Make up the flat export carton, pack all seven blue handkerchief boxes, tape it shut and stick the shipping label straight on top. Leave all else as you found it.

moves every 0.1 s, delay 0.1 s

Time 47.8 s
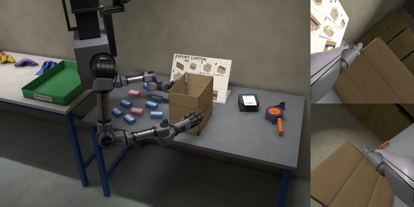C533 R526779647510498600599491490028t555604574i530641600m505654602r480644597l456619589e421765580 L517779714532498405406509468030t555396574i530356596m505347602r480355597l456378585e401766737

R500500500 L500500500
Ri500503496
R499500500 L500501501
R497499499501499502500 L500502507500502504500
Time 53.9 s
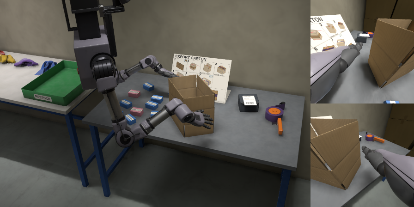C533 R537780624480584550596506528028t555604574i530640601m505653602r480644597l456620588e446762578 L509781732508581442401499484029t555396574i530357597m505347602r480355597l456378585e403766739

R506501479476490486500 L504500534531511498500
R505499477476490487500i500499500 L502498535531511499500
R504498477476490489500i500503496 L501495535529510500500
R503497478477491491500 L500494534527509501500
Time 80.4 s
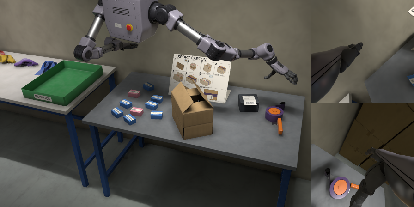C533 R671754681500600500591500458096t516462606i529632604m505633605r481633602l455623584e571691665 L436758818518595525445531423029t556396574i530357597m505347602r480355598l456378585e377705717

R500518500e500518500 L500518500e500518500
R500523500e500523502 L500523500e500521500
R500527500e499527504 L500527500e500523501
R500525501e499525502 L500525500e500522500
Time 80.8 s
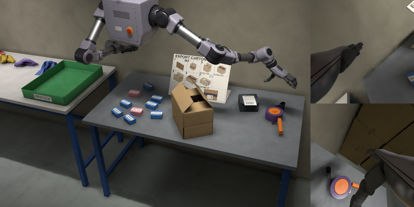C533 R671761681500600500591500458096t516462606i529632604m505633605r481633602l455623584e571697665 L436764818518595525445531423029t556396574i530357597m505347602r480355598l456378585e378711717

R500523501e500523501 L500523500e500522500
R500521500e500522500 L500521500e500522500
R500522500e500522500 L500522500e500522500
R500522500e500521500 L500521500e500522500
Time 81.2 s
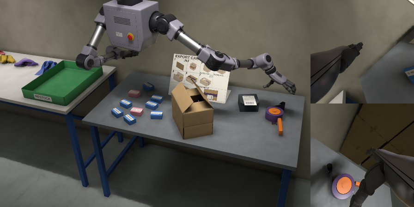C533 R671771681500600500591500458096t516462606i529632604m505633605r481633602l455623584e571707666 L436774818518595525445531423029t556396574i530357597m505347602r480356598l456378585e378721717

R500521500e500521499 L500521500e500522500
R500521500e500522499 L500521500e500522500
R500521500e500522500 L500522500e500522500
R500522500e500522500 L500521500e500522500
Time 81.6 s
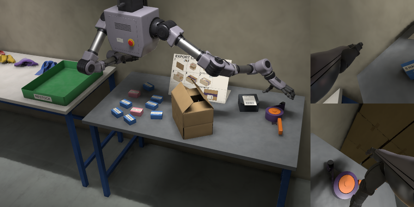C533 R671780681500600500591500458096t516462606i529632604m505633605r481633602l455623584e571716666 L436783818518595525445531423029t556396574i530357597m505347602r480355598l456378585e378730717

R500522500e500522500 L500521500e500522500
R500519500e501519498 L500518500e499521500
R500512500e501512496 L500513500e499518499
hold
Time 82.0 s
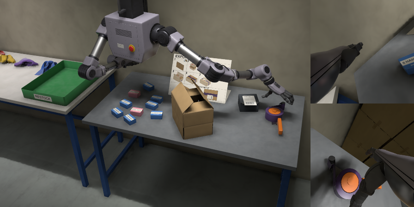C533 R671789681500600500591500458096t516462606i529632604m505633605r481633602l455623584e571726665 L436792818518595525445531423029t556396574i530357597m505347602r480355598l456378585e377740717

hold
hold
hold
hold
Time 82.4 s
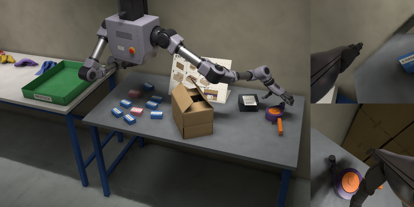C533 R671790681500600500591500458096t516462606i529632604m505633605r481633602l455623584e571726665 L436793818518595525445531423029t556396574i530357597m505347602r480355598l456378585e377741717

R500501501i500499502m500498502r500498502l501497503
R499501503t499503502i499495505m500495505r501495505l501495506
R498502505t499507505i499492508m500492508r501492508l501495506
R499502505t500508508i499495505m500495505r501495505l501497503
Rt500505504i499495504m500495504r501494505
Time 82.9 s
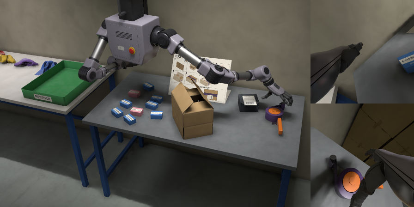C533 R671790682500600500591500458096t515465608i528627609m505629610r482628607l457618591e571727665 L436793818518595525445531423029t556396574i530357597m505347602r480355598l456378585e378741717

R500500501t500503503i499495503m500495503
R500500500500499500500t500503501i500498501m500499500r500497502
Rt500510506i500496502m500498500
Rt500501502i500501500m500501500
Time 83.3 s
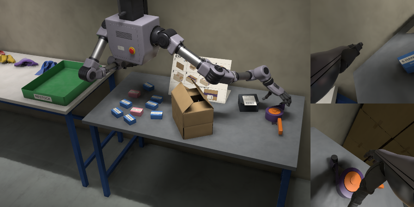C533 R671790683500600500591500458096t515471614i528622613m505623614r482623611l457616592e571727665 L436793818518595525445531423029t556396574i530357597m505347602r480355598l456378585e378741717

R500501500t500504502i500498501m500498501
R499507500t499511504i500494503m500496502
R499515501t500496498i500500501m500499501
R499525501t500497499i500501500m500501500
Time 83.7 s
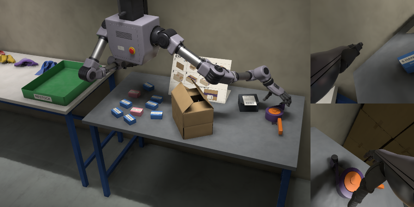C533 R671792683500600500591500458096t515481619i527618616m505621615r482622611l457616592e571730667 L436793818518595525445531423029t556396574i530357597m505347602r480355598l456378585e378741717

R500531501t500502502i500498501m500499501
R500533501t500496498i500501500m500500501
R500530501t500496498i500500501r500498501l500499501
R500523500t500498498i500497503m500497503r501495504l501496504
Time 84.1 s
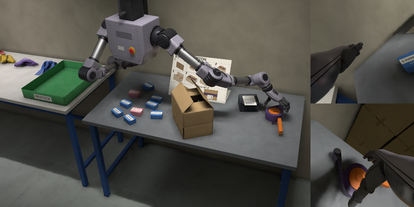C533 R671803683499600500591501459096t515478619i527618616m505621616r482622611l457616592e570736674 L436793818518595525445531423029t556396574i530357597m505347602r480355598l456378585e378741717

R500517500t500503500i499494504m500495504
R500509500i499493504m500494504r501495503l501496504
R500504500t500505502i499493504m500494504r501494504l501495504
Rt500505503i499494503m500494503l501495503
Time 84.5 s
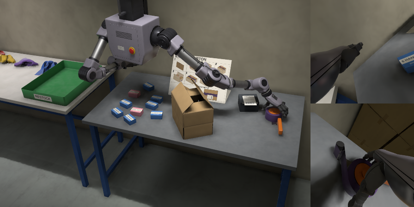C533 R670810683500600500591500459096t515478617i527614620m505617620r483617615l458612596e569740681 L436793818518595525445531423029t556396574i530357597m505347602r480355598l456378585e378741717

R500500500t500505503i499495503m500494503r500495503l501495503
Rt500502501i500495503m500495503r501494503l501495503
Rt500499499i500499501m500495503r501495503l501496503
Ri500500499m500495502r500495502
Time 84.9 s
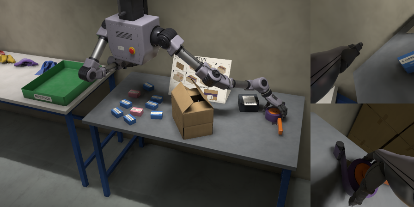C533 R671810683500600500591500458096t515483620i526608623m505609624r484609620l460605601e569740681 L436793818518595525445531423029t556396574i530357597m505347602r480355598l456378585e378741717

Rt500502501i500501499m500494501r500495501l501497502
Rt500504503m500495500r500495500l501497502
Rt500504503m500501500r501495500
Rt500504502m500499500r500498500l500498501
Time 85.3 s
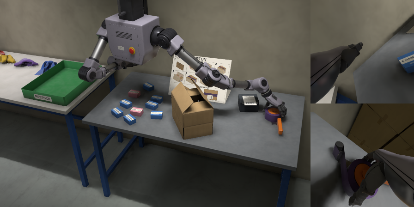C533 R671810683500600500591500458096t515483621i526609622m505605625r484604621l460602603e569740681 L436793818518595525445531423029t556396574i530357597m505347602r480355598l456378585e378741717

Rt501513503i500495502m500497501l500498501
Rt501510502i500496501
Rt500507502
Rt499504501i500497501m500494501
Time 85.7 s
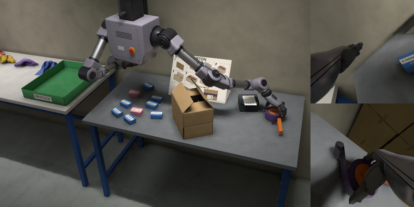C533 R670810683500600500591500458096t516488622i526607623m505607625r484602621l461599605e569740681 L436793818518595525445531423029t556396574i530357597m505347602r480355598l456378585e378741717

Rt499505501i500497501m500493500
Rt499507501i500497501
Rt499508502i500496502m500493501
Rt499503501i500498501m500496501
Rt500499500i500499500m500500501
Rt500499500i500500499m500501500r500501500l500501500
Ri500501499l500501499
